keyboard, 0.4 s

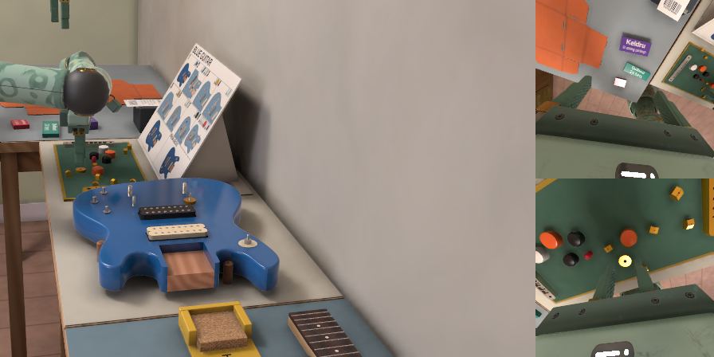R -413 588 1704, -1 100 0, 16 0 -99, 33. L -565 335 2123, 0 100 0, 47 0 -88, 110. Base. Camera 627, 2 34 94, 100 -7 0

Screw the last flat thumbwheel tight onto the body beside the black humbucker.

R> f6 q3
